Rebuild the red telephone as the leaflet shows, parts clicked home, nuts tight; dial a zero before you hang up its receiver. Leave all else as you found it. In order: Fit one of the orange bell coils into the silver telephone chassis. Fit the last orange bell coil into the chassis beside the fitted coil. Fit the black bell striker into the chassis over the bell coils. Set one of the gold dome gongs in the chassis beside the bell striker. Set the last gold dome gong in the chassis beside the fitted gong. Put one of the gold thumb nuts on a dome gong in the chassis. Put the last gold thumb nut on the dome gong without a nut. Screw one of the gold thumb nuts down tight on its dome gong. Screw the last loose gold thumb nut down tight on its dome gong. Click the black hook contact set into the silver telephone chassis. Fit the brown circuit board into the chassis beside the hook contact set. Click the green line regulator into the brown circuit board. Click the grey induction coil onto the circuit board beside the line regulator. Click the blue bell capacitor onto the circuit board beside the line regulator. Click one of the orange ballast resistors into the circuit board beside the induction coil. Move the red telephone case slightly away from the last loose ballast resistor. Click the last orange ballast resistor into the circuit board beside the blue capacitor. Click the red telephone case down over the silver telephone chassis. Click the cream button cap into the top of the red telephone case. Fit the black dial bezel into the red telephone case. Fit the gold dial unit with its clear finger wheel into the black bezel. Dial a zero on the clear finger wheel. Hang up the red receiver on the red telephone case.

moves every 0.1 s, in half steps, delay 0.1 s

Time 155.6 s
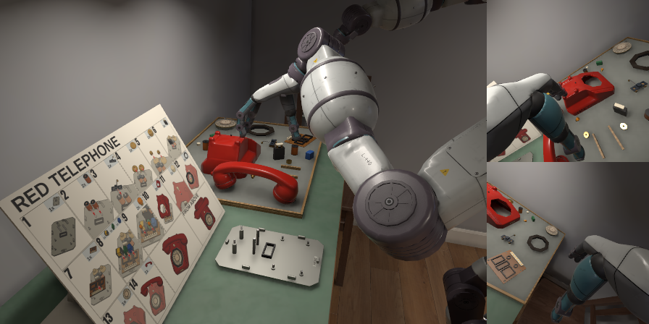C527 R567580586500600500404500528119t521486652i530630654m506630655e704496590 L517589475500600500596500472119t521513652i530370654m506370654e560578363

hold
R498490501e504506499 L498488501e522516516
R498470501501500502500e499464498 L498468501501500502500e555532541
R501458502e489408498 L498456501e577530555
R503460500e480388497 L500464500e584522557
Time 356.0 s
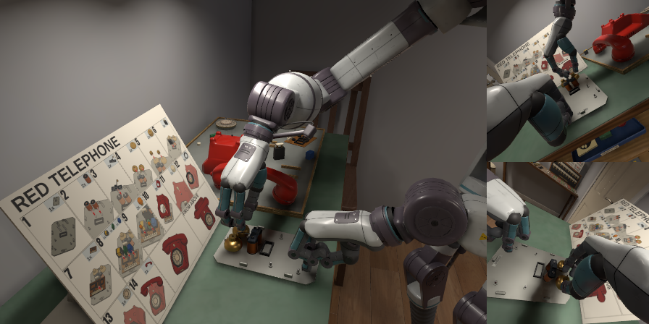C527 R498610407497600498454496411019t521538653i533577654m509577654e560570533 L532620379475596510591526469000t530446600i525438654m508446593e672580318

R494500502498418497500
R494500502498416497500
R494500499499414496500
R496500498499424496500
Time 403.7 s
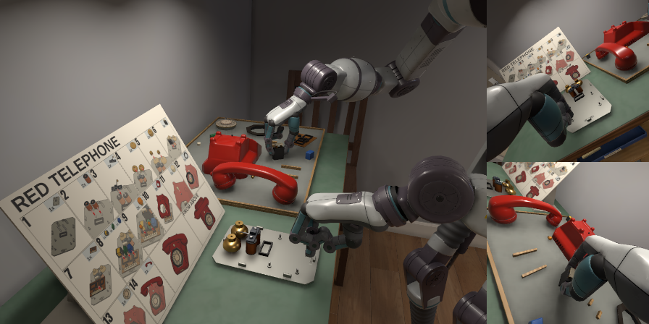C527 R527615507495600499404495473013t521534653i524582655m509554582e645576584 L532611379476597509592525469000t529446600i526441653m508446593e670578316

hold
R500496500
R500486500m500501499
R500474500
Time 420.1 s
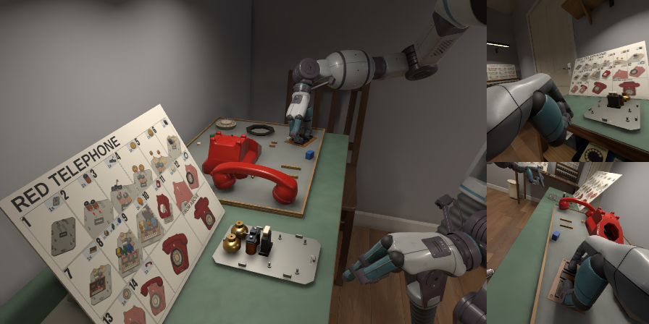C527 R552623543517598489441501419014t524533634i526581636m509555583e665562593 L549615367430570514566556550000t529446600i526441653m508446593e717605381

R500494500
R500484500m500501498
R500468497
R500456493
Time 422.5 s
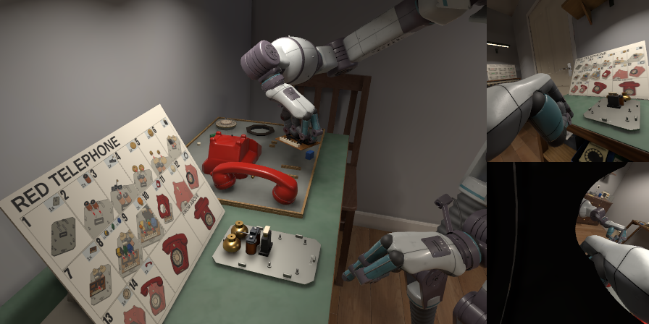C527 R540598482515598514569500428015t524533634i526581636m509556579e579561571 L549615368430570513566556550000t529446600i526441653m508446593e717605382

R488496422500442500500e420518398
R486496423500442500500e411484412
R486498423501442502500e405456421
R487498425500442500500e406444420
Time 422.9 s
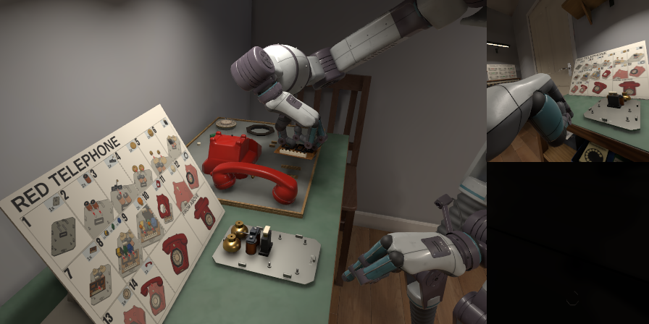C527 R536598466507598519593500465015t524533634i526581636m509556579e560559551 L549615367430570513566556550000t529446600i526441653m508446593e717605382

R489496424500442500500e413440415
R489496424500442500500e419436410
R487496425498442501500e425430408
R487498425497442500500e431424406
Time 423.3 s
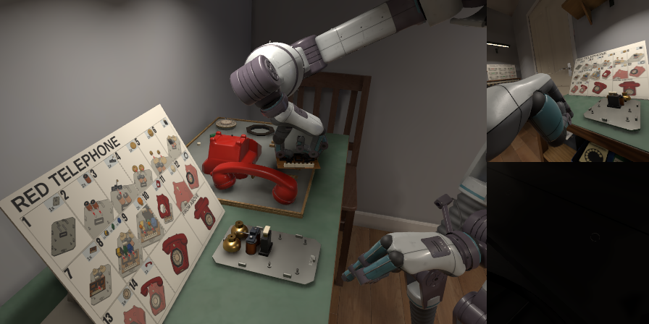C527 R533597449498598521600500508015t524533634i526581636m509556579e542545532 L549615367430570513566556550000t529446600i526441653m508446593e717605382

R487498425499442498500e438420402
R487496425500442500500e444414397
R487496425498442501500e453410396
R487496425498442501500e464406393
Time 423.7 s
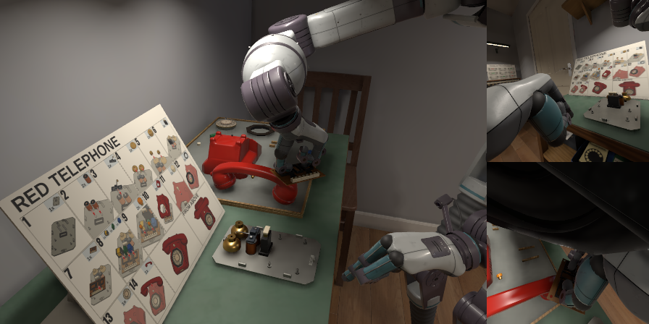C527 R530597433490598518587500550015t524533634i526581636m509556579e530527510 L549615368430570513566556550000t529446600i526441653m508446593e717605382

R486496426498440501500e472404391
R485500422497440500500e483404386
R484506415499442498500e494406378
R481512407498448501500e506428376
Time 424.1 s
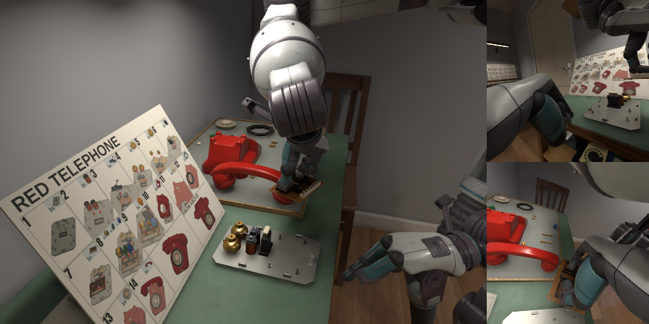C527 R526597416484598511556500583015t524533634i526581636m509556579e526506484 L549615368430570513566556550000t529446600i526441653m508446593e717605382

R481528403498460501500e517476388
R483544416498474501500e521518410
R491558444498488501500e519538439
R495564474e515542467
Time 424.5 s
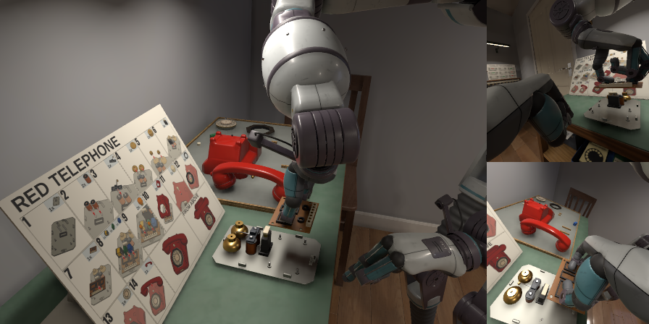C527 R522604396482598507533499594015t524533634i526581636m509556579e530507464 L549615367430570514566556550000t529446600i526441653m508446593e717605382

R498558491e511536485
R502548499497500500500
R503536500
R501524502
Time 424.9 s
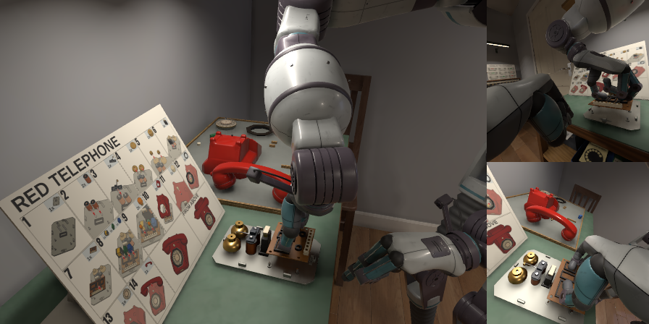C527 R522615394482598506532500595015t524533634i526581636m509556579e532514461 L549615368430570514566556550000t529446600i526441653m508446593e717605382

R500516500
R502510499
hold
hold
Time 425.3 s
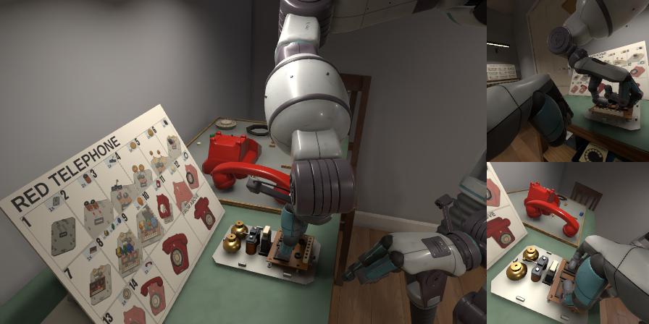C527 R522619394482598506532500595015t524533634i526581636m509556579e533515461 L549615367430570514566556550000t529446600i526441653m508446593e717605381

hold
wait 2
R499502498498500501500
R498504497498500504500
R498506497
